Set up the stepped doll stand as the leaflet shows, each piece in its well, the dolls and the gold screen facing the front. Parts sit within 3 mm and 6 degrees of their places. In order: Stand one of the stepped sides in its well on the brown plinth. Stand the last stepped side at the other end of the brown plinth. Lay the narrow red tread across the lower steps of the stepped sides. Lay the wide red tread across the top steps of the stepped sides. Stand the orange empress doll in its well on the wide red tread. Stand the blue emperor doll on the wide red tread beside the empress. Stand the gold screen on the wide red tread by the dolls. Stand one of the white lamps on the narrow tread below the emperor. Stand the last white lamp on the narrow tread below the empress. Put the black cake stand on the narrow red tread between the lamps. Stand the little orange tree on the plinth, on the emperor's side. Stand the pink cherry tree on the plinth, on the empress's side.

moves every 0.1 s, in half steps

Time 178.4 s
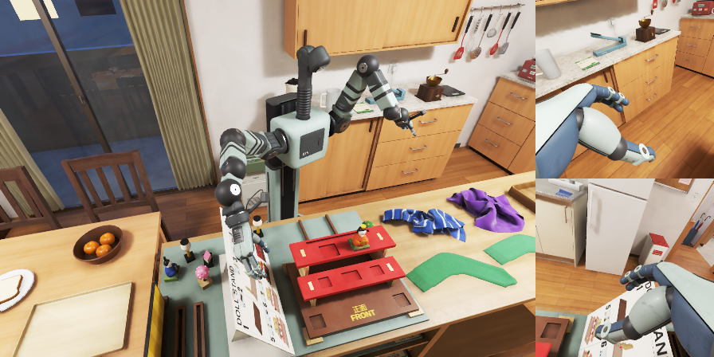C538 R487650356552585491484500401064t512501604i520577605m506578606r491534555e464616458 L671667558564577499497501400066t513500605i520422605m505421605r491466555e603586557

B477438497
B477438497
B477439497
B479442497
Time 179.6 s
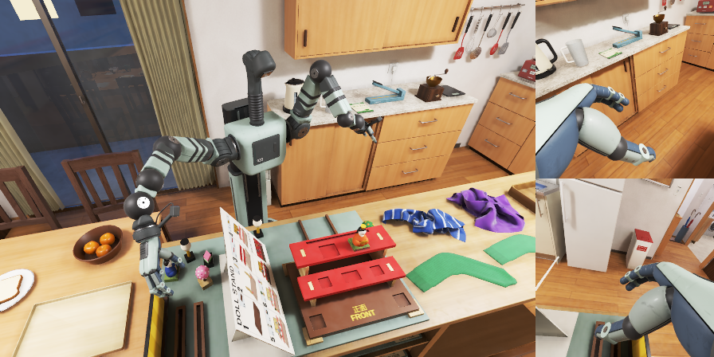C538 R436650346552585490482500402064t512501604i520577605m506578606r491534555e411616448 L622667545564577498496501400066t513500605i520422605m505421605r491466555e551587544

hold
hold
hold
hold
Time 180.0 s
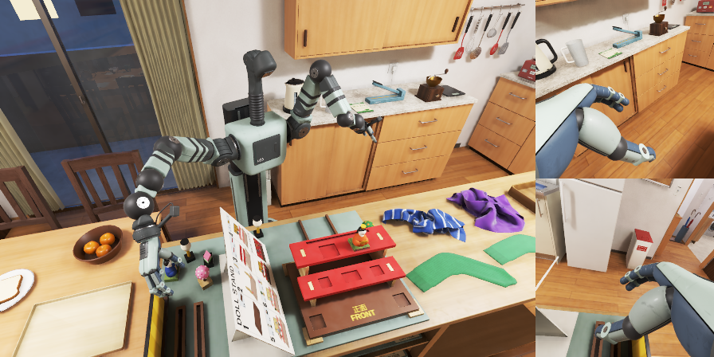C538 R435650347552585490482500402064t512501604i520577605m506578606r491534555e411616448 L622667545564577498496501400066t513500605i520422605m505421605r491466555e551586544

hold
hold
hold
R499500505
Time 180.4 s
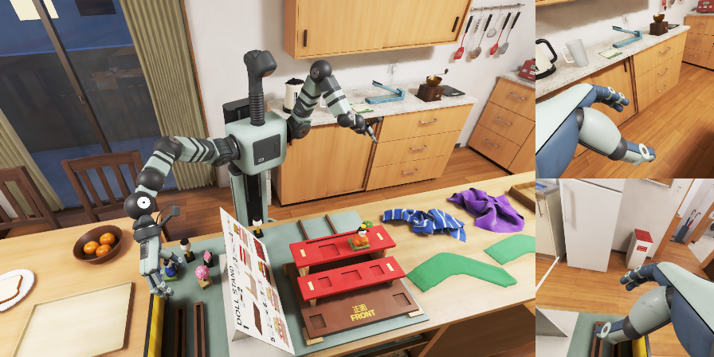C538 R435650346552585490482500402064t512501604i520577605m506578606r491534555e411616448 L622667545564577498496501400066t513500605i520422605m505421605r491466555e551586544

R487506514499498498500
R475516528
R461530550498494497500
R454542565499490494500
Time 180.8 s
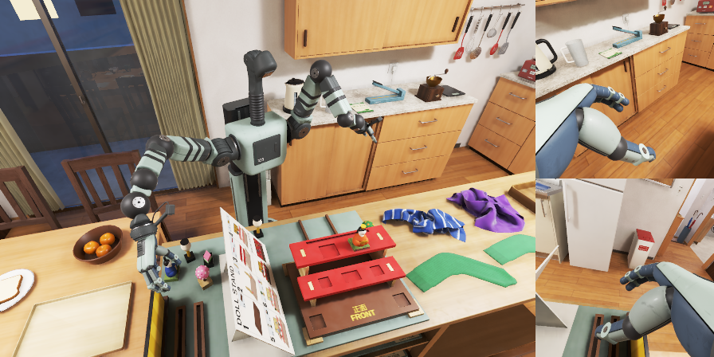C538 R429655353554583491485499401064t512501604i520577605m506578606r491534555e402618452 L622667545564577498496501400066t513500605i520422605m505421605r491466555e551586544

R457544566500488496500e419542539
R467538556500488496500e431570521
R473536550501486497500e443596505
R462546554501482497500
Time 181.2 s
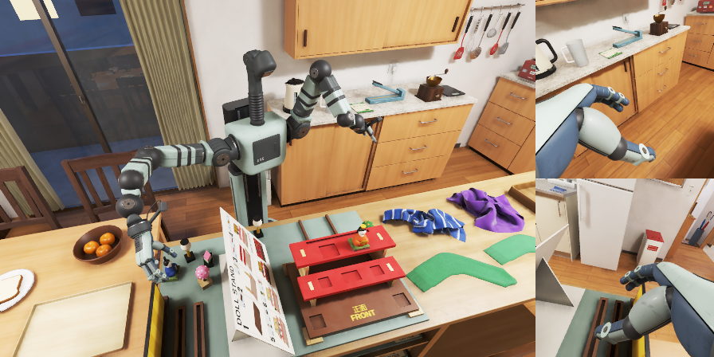C538 R423664365558582496494499400064t512501604i520577605m506578606r491534555e386632458 L622667545564577498496501400066t513500605i520422605m505421605r491466555e551586544

R446558558501476497500
R432566559501470497500
R426568551502466499500
R425562550503462501500
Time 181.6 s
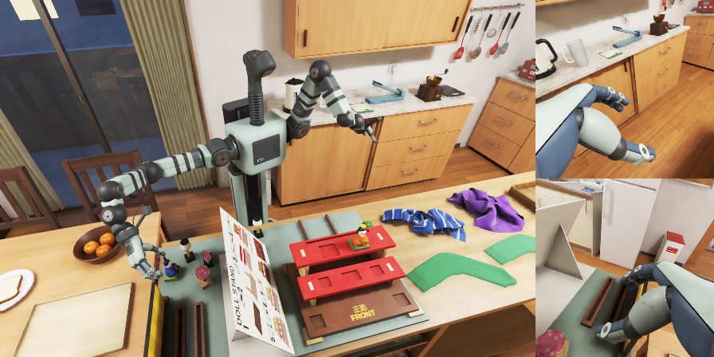C538 R408678376559580510516500401064t512501604i520577605m506578606r491534555e380649459 L622667545564577498496501400066t513500605i520422605m505421605r491466555e551586544

R426554549501460502500
R431544548499462503500e542452465
R435540548498464504500e551466452
R443540546498464504500
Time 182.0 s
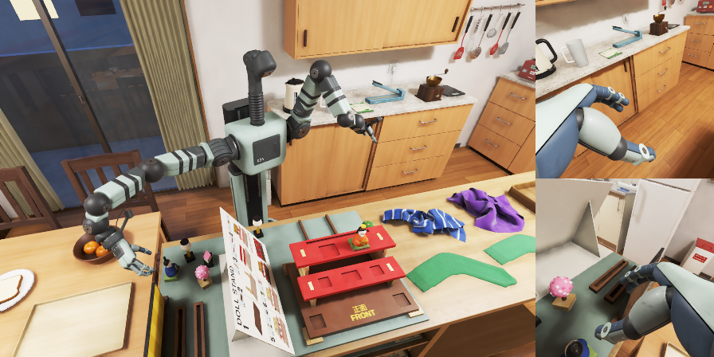C538 R393688386553581524541500409064t512501604i520577605m506578606r491534555e387642453 L622667545564577498496501400066t513500605i520422605m505421605r491466555e551587544

R453546547498464504500
R467548547499470503500
R481540536498478501500
R494526522498486501500
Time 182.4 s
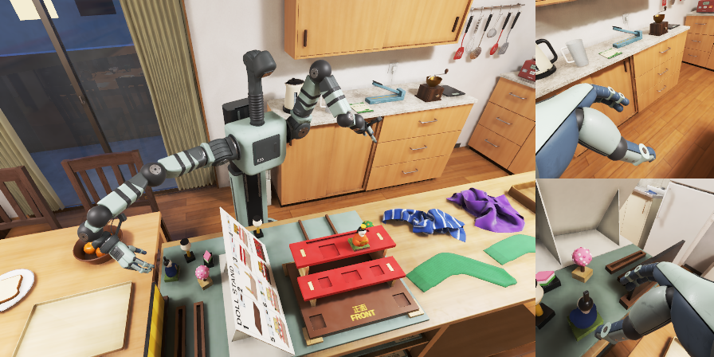C538 R386697394545583533559500419064t512501604i520577605m506578606r491534555e389644450 L622667545564577498496501400066t513500605i520422605m505421605r491466555e551586544

hold
hold
hold
hold
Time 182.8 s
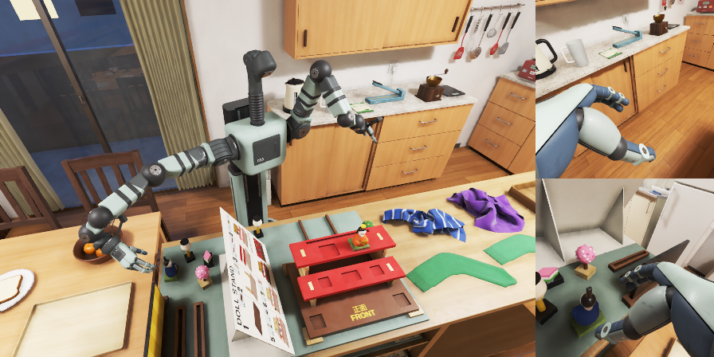C538 R387698395545583534560501420064t512501604i520577605m506578606r491534555e389645450 L622667545564577498496501400066t513500605i520422605m505421605r491466555e551587544

R508512507
R519528510
R528542512
R531548514
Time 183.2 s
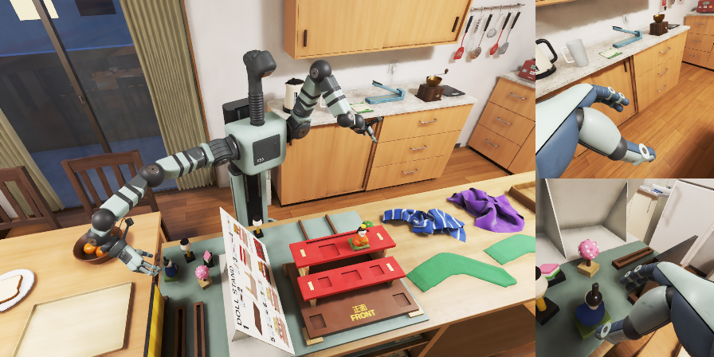C538 R391705396545583534560501420064t512501604i520577605m506578606r491534555e386647452 L622667545564577498496501400066t513500605i520422605m505421605r491466555e551587544

R534552515
R531552514
R527546515499500498500
R522542515t500502500i500498500m500499500
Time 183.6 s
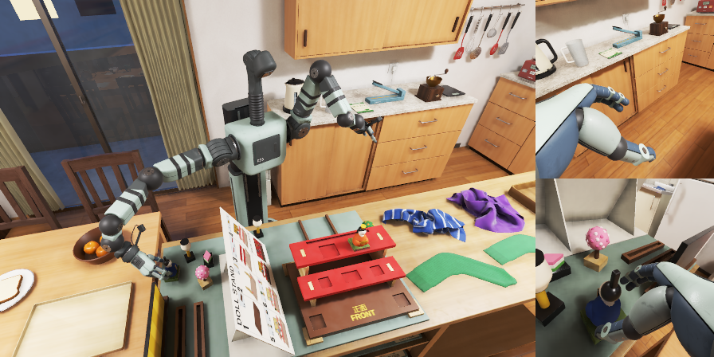C538 R397715398545582534560500420064t512501604i520577605m506578606r491534555e381655457 L622667545564577498496501400066t513500605i520422605m505421605r491466555e551587544

R517536513t500506500i500495500m500495500
R513528511t500509500i500492500m500492500
R508514509t500510500i500490500m500490500
R503504505t500511500i500489500m500489500
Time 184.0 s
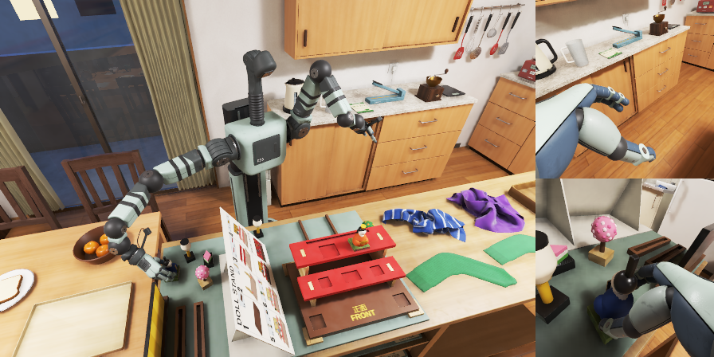C538 R399721400546582534560500420045t512511605i520568605m506569606r491534555e379660460 L622667545564577498496501400066t513500605i520422605m505421605r491466555e551587544

Rt500511500i500489500m500489500
Rt500499500i500498500m500495500
Rt500505499i499500499m499497498r500500499
Rt501513498i499498499m499495498r500500497
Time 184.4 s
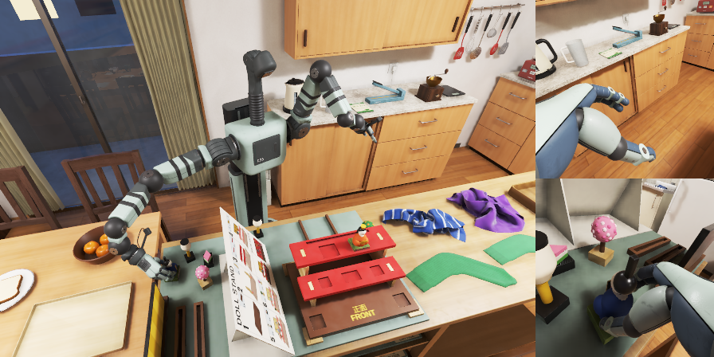C538 R399721400546582534560500420040t513512605i520563605m505565605r491534555e379660460 L622667545564577498496501400066t513500605i520422605m505421605r491466555e551587544

Rt501519497i499494499m500493498
Rt501516497
Rt500518497i499491499m500489498r500500498
Rr500500498
Rr500500498
R502496503r500500498
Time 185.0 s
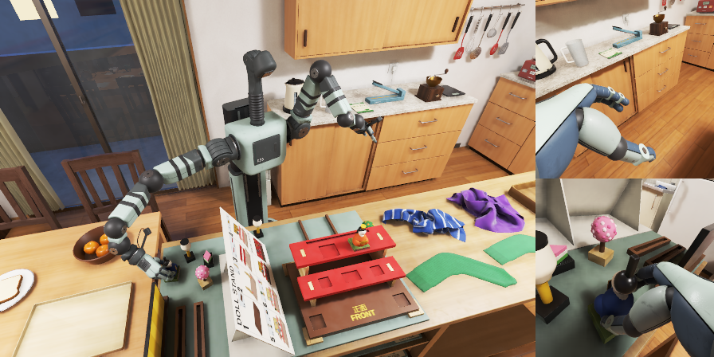C538 R399721400546582534560500420038t513513605i520562605m505565606r491534550e379660460 L622667545564577498496501400066t513500605i520422605m505421605r491466555e551587544

R500488504
R500478504r500501498
R502472503
R502474503500498500500
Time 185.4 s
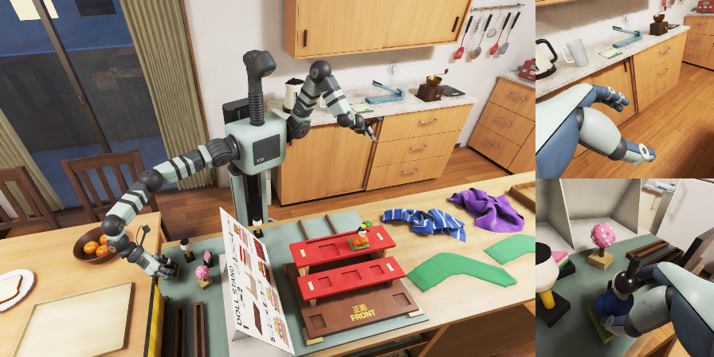C538 R399717400546582534560500420038t512513605i520562605m505565606r491535548e379659460 L622667545564577498496501400066t513500605i520422605m505421605r491466555e551587544

R500484504r500501499
hold
hold
hold
R508480498500502500500
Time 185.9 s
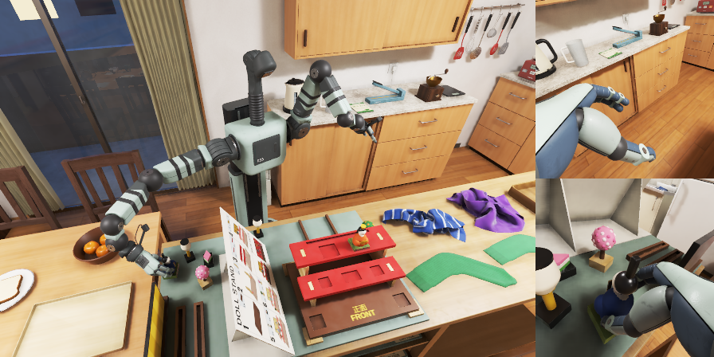C538 R399716400545582534560500420038t512513605i520562605m505565606r491536547e380658459 L622667545564577498496501400066t513500605i520422605m505421605r491466555e551587544

R517460493
R530434488500502500500
R539418484500502500500
R548404479500504500500
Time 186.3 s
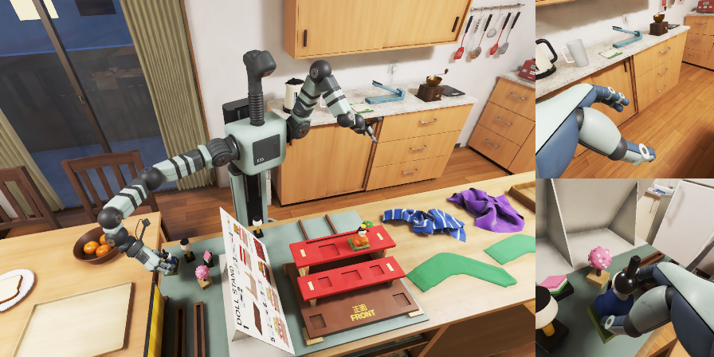C538 R404704397546582534559500419038t512513605i520562605m505565606r491536547e380655459 L622667545564577498496501400066t513500605i520422605m505421605r491466555e551587544

R553402479500504500500
R555400480500506500500
R556402482500508500500
R558402481500510500500
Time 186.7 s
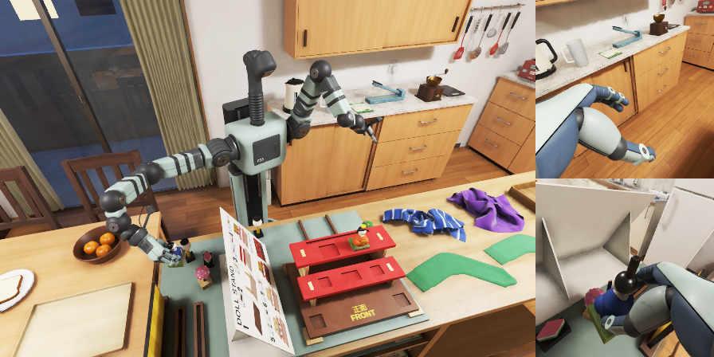C538 R415684391547582532555501417038t512513605i520562605m505565606r491536547e382648458 L622667545564577498496501400066t513500605i520422605m505421605r491466555e551587544

R558402481499512498500
R562406483499514498500
R566408486500514500500e518462492
R571412487500516500500e520464491
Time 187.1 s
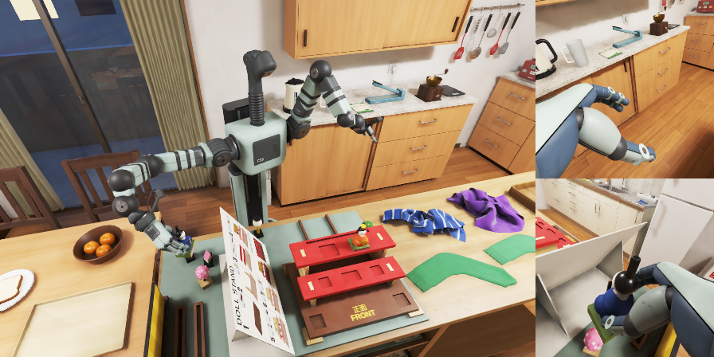C538 R428664387550582527547500412038t512513605i520562605m505565606r491536547e385639457 L622667545564577498496501400066t513500605i520422605m505421605r491466555e551586544

R576418491500518500500
R583424496497520499500
R590432504497522499500
R599448513500524500500
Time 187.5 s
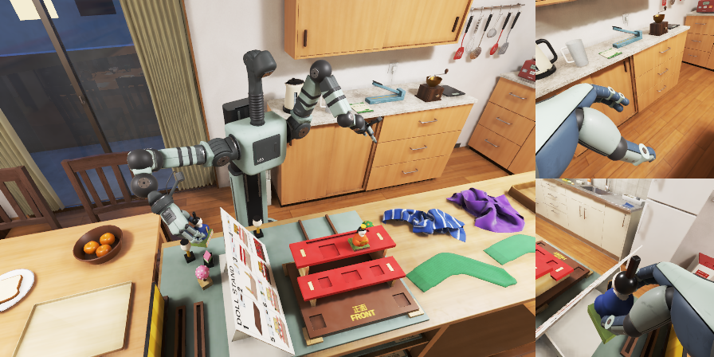C538 R446649385553583519535500406038t512513605i520562605m505565606r491536547e388632456 L622667545564577498496501400066t513500605i520422605m505421605r491466555e551586544

R604466521500526500500
R606488529499528498500
R607502534499530498500
R606514536499530498500
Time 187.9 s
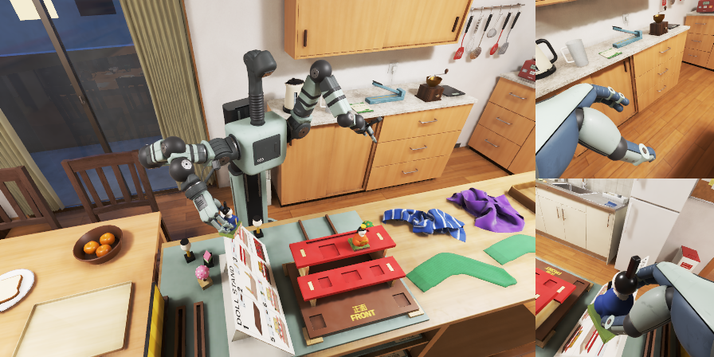C538 R468646389556583508516499401038t512513605i520562605m505565606r491536547e392627454 L622667545564577498496501400066t513500605i520422605m505421605r491466555e551586544

R608520535499532498500
R608524533501532497500e570452477
R609524530502534499500e592444475
R611526525500536500500e616434482
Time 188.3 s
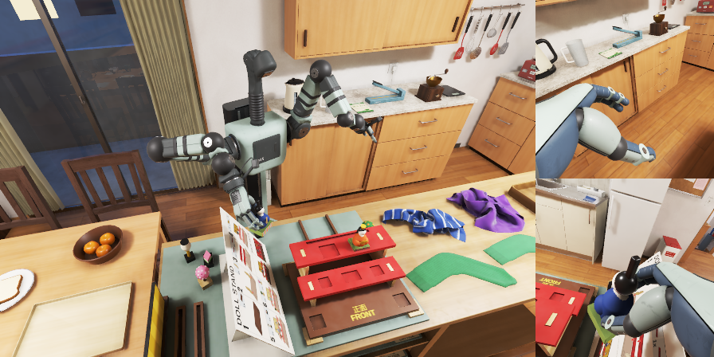C538 R491651395556583496493500400038t512513605i520562605m505565606r491536547e406617450 L622667545564577498496501400066t513500605i520422605m505421605r491466555e551586544

R609526518499536498500e635434490
R609526514499538498500e651448495
R609528509500538500500e666460509
R608534508500538500500e675472525
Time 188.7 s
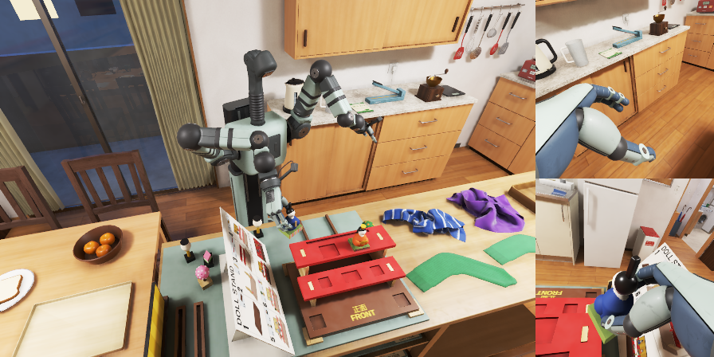C538 R514657397553583481467499406038t512513605i520562605m505565606r491536547e437605449 L622667545564577498496501400066t513500605i520422605m505421605r491466555e551586544

R605540507499538498500e678488542
R601550507499538498500e678510553
R594562507500538500500e673534561
R581570505500536500500e654560553
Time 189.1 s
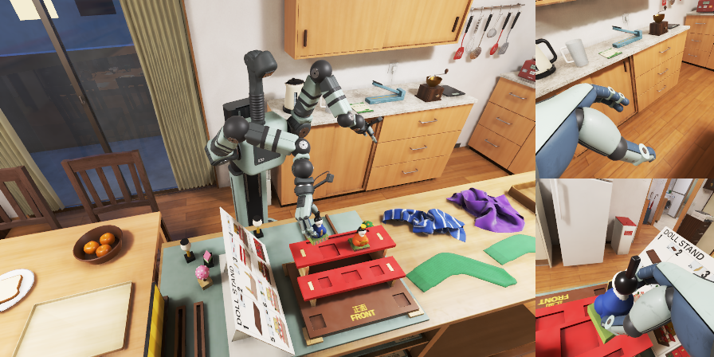C538 R535668397545583467442499418038t512513605i520562605m505565606r491536547e473607460 L622667545564577498496501400066t513500605i520422605m505421605r491466555e551586544

R565570505499532498500e627580538
R543560503499524498500
R524542502499514498500
R508520502499508498500
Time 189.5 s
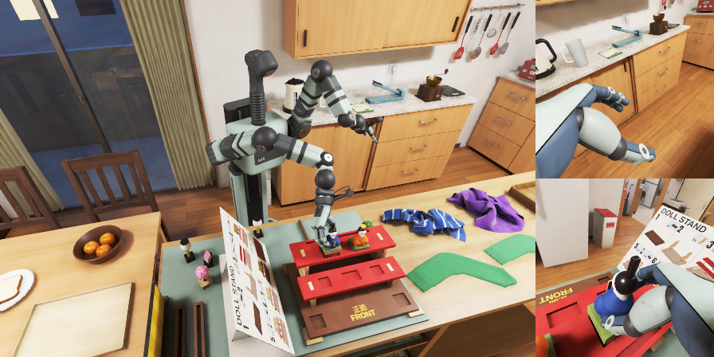C538 R546680397539582459429499430038t512513605i520562605m505565606r491536547e492621465 L623667545564577498496501400066t513500605i520422605m505421605r491466555e551586544

hold
hold
hold
hold
hold
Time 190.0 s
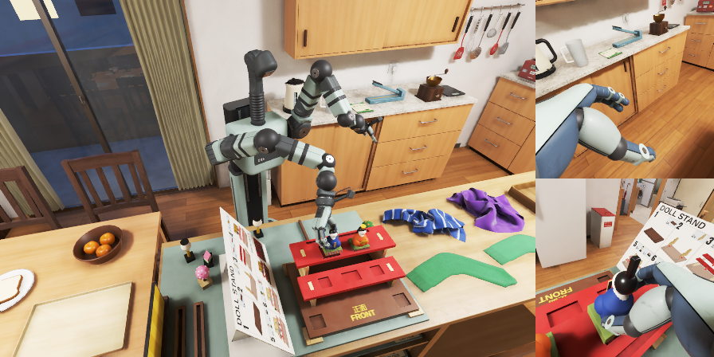C538 R546681397539582458428499431038t512513605i520562605m505565606r491536547e493622466 L622667545564577498496501400066t513500605i520422605m505421605r491466555e551586544

R493498499
hold
R493498499
hold
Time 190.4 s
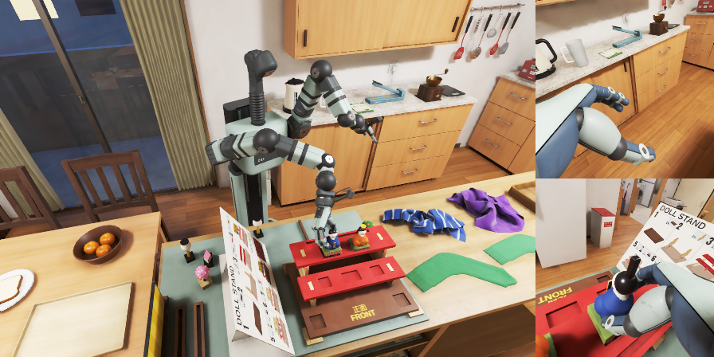C538 R545681397539582458428499431038t512513605i520562605m505565606r491536547e493622465 L622667545564577498496501400066t513500605i520422605m505421605r491466555e551586544

hold
R494506501501498502500
R491512500
R491516500501500502500
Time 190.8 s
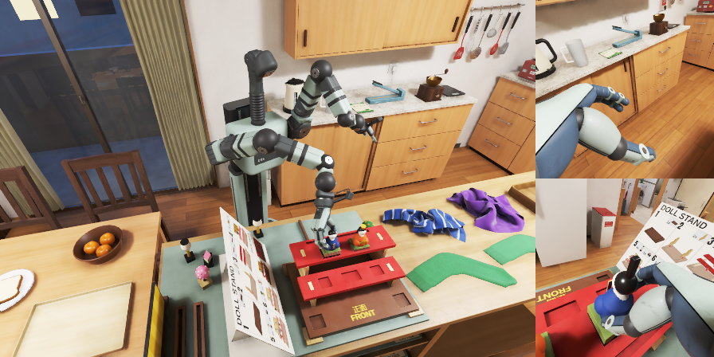C538 R545682397538583459428499430038t512513605i520562605m505565606r491536547e493622465 L622667545564577498496501400066t513500605i520422605m505421605r491466555e551586544

R494512501
R497506502
hold
hold
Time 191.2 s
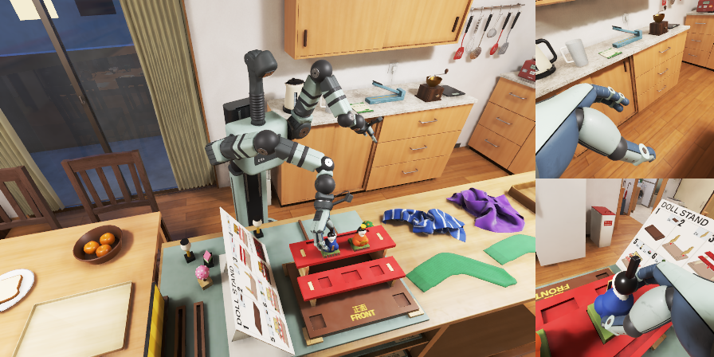C538 R544684397538583459428499431038t512513605i520562605m505565606r491536547e493623464 L622667545564577498496501400066t513500605i520422605m505421605r491466555e551586544

hold
R496502500
R497506499t500514498i500495499m500493498
Rt500505500i500498500m500497500
Rt500499500i500501500m500501500
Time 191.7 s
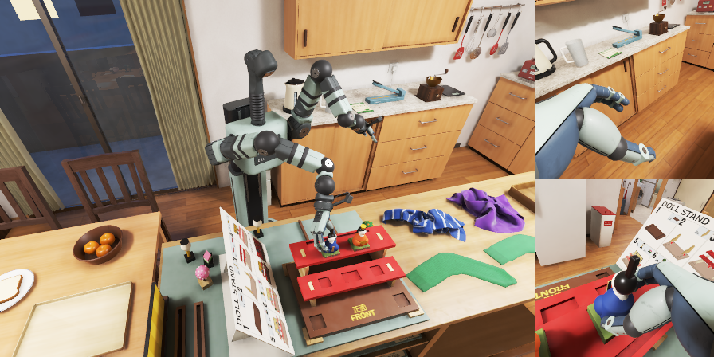C538 R544685397538583459428499431039t512512605i520562605m505565606r491536547e493623464 L622667545564577498496501400066t513500605i520422605m505421605r491466555e551586544

hold
R497500502i500501500m500501500
Rt500499500i500501500m500501500
Rt500497500i500503500m500503500
Rt500495500i500506500m500504500r500499502
Rt500497500r500499504
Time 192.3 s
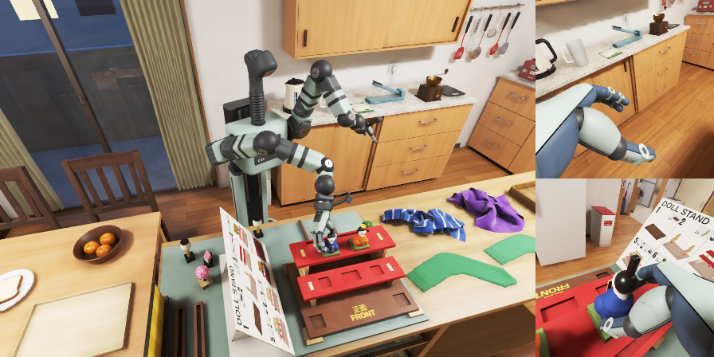C538 R544685397538583459428499431047t512508605i520566606m505569606r491536548e493623464 L622667545564577498496501400066t513500605i520422605m505421605r491466555e551586544

Rt501500500m500501499r500499505
Rr500499505
Rt500501500r500499504
hold
